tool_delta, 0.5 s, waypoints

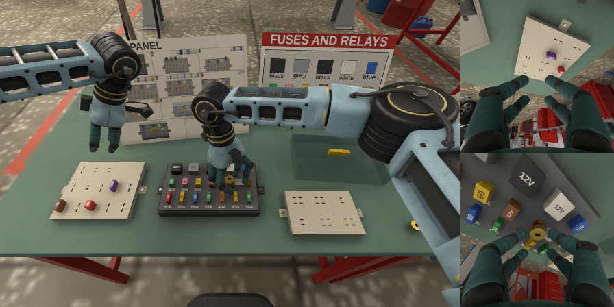R 8 469 277, 19 95 -23, 77 0 64, 30, tips 19 -23 131, 19 23 131, -19 23 131, -19 -23 131. L -313 382 337, -47 87 -18, 35 0 -94, 25, tips 19 20 131, 19 -21 131, -19 -21 131, -19 20 131. Base. Head 0 52. Camera 542, 0 78 62, 100 0 0

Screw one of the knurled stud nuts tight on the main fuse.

R509516497455499364499t500500500i500500501m500499500r500501500 L500500500500500500499t500500499i500501500m500500500r500500500 B500500500
